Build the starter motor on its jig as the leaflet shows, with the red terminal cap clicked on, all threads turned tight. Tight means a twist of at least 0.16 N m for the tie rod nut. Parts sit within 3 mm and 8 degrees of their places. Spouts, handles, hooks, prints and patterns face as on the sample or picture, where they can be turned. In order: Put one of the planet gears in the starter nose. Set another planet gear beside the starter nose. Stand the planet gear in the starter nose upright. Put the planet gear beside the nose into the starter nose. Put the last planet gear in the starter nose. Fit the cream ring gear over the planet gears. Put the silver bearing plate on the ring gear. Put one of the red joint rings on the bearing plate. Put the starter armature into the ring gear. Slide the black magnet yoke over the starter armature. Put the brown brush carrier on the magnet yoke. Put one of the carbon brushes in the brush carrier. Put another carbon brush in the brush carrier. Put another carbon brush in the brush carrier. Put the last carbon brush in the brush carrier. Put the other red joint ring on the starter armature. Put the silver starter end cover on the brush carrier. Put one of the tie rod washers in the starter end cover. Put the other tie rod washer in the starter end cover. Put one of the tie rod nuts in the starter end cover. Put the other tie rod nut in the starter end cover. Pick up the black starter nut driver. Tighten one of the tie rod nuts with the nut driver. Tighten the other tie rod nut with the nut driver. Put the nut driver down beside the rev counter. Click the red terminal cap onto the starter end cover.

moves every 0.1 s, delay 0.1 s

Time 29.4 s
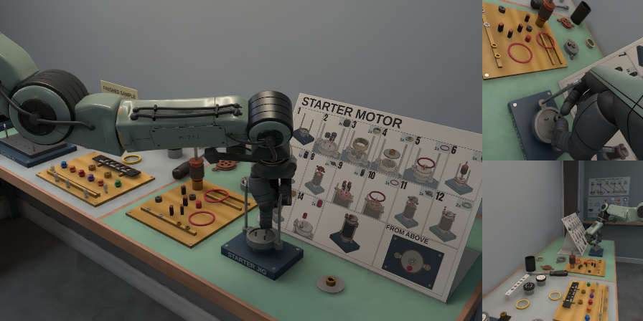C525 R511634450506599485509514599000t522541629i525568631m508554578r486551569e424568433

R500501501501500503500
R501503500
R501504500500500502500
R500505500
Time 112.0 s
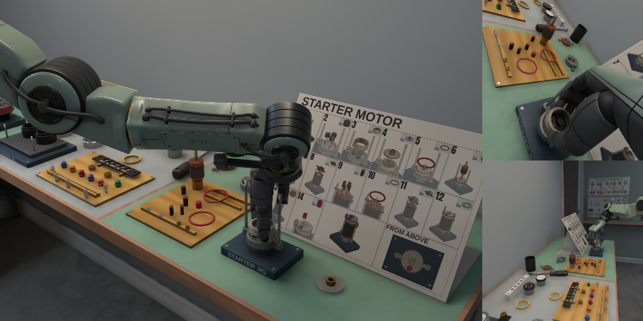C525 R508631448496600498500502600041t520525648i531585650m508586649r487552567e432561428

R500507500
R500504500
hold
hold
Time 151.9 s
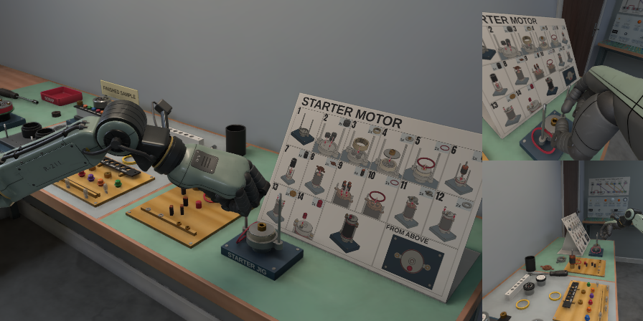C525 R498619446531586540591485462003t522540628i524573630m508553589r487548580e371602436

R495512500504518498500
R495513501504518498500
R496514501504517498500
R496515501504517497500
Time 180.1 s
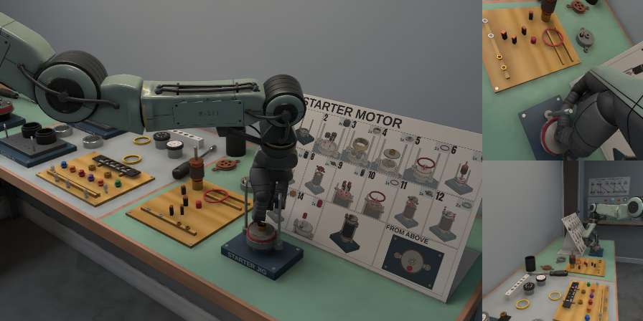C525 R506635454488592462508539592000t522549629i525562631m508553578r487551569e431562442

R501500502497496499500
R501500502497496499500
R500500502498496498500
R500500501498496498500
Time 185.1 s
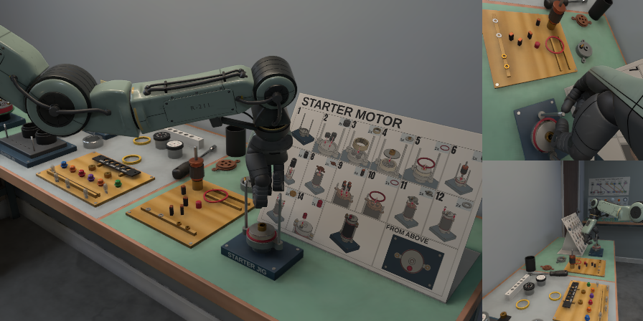C525 R507628456501594466501534594003t522540629i524573631m508552590r487549580e426568442

hold
Rt500496505i499504505m500500505
Rt500482516i499520517m499502523
Rt501462520i501538519m498527549
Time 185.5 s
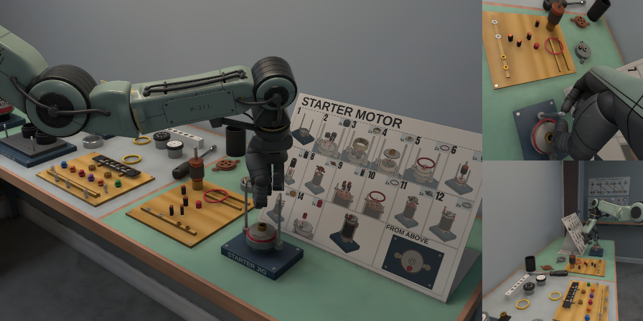C525 R507628456500594466501534594013t522534636i523580639m507551598r487549580e426568442

Rt499459513i504542510m498565551
Rt499471504i506529501m501561533
Rt497483498i506513498m502540509
Rt498491498i504504499m502519500
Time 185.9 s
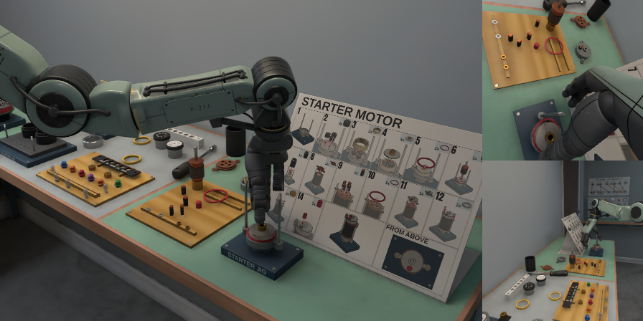C525 R507628456500594466501534594106t521494649i528624650m507612650r487549580e427568442

hold
Ri501504499
hold
hold
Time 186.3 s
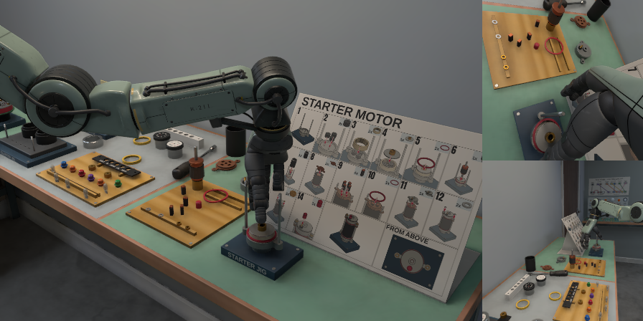C525 R507628456500594466501534594115t519487647i530622650m508625650r487549580e427568442

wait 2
Rt500503501i500499500m500499500
R500501497501498500500t500508501i500496500m500495500
R500501493501497501500t500512501i500494500m500492500
R500501492501497501500t500512500i500494499m500490500
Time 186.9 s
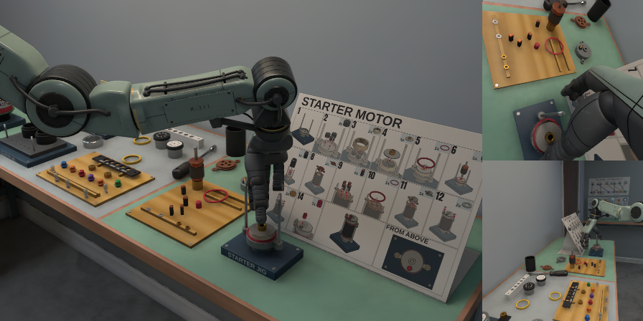C525 R507628455501594466499534594109t519493649i530618651m508622649r487549580e427568441

R500502492501497500500t500511500i500493499m500490501
R500502492501497500500t500510500i500493499m500489500
R500502492501497500500t500507500i500491500m500489500
R500502492501498500500t500507500i500490500m501489500
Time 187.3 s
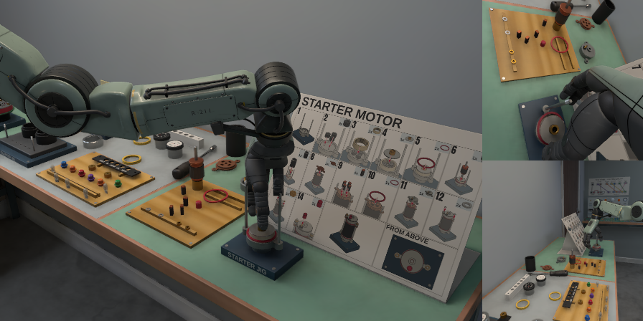C525 R507629452502595468495532594086t519505649i530611650m508611650r487549580e427567439

R500503493501498500500i500490500m501495500
R501504495501498500500t500504500i500496500m500495500
R500504498t500499500i500501500m500499500
R500504499t500504500i500499500m500497500r500500499
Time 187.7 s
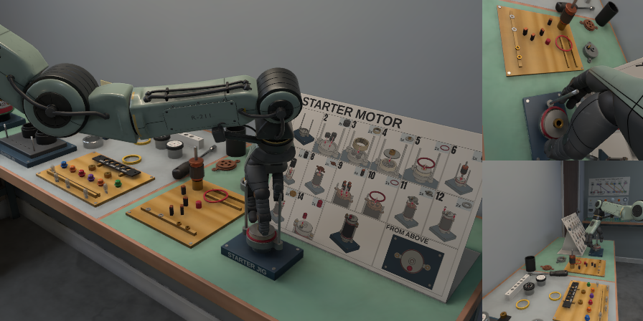C525 R508630449503595469491531595069t520512649i530600650m508601650r487549580e428566438

R500504500t500501500m500499500r500499500
R500503500t500502500i500499500m500498500
Rt500507500i500497500m500496500r500500498
Rt499500500i500499500m500499500r500501500
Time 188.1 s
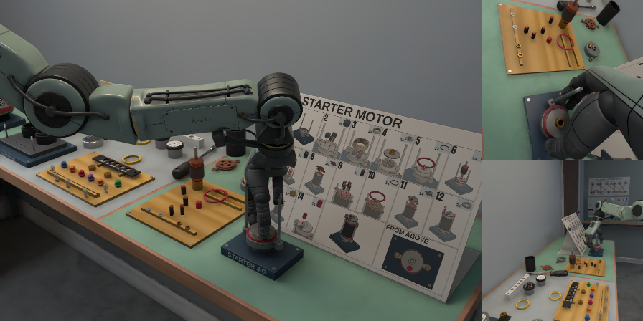C525 R507632449503595469491531595066t520514649i530599650m508599650r487548580e428566438

Rt500499500m500501500r500500501
hold
Rt500498500
hold
hold
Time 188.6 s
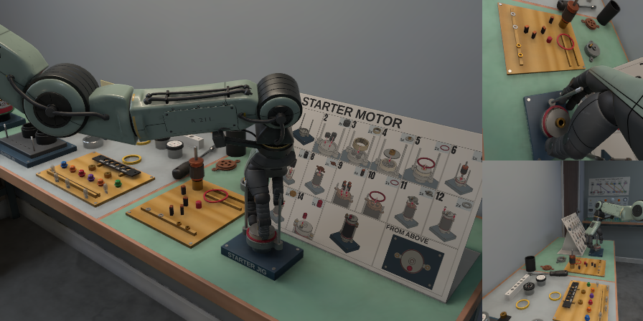C525 R507632449503595469491531595065t519514649i530598650m508598650r487548580e428567438

R501500499500499500500
R501500498500498500500
R501499498500498500500
R501499498
R501499498500498500500
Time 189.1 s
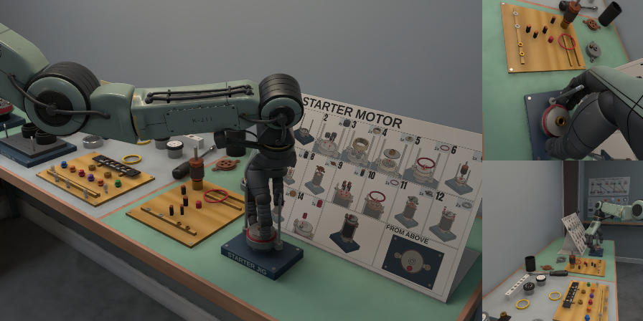C525 R508632448503595469489531595065t519514649i530598650m508598650r487548580e429566437

hold
R500500499
hold
hold
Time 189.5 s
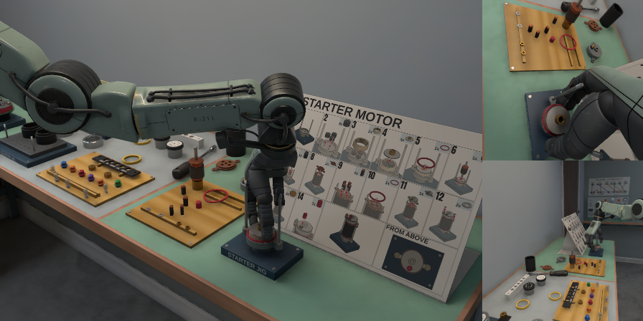C525 R508632447504595469488531594065t519514649i530598650m508598650r487548580e429565437

hold
Ri501500500
hold
hold
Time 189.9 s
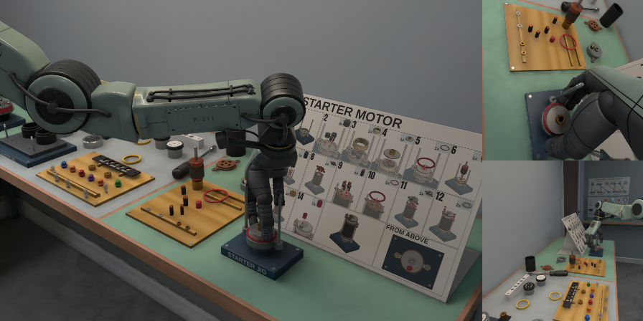C525 R508632447504595469488531594065t519514649i531598650m508598650r487548580e429565437

hold
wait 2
R499499502
R498496504
R499490503
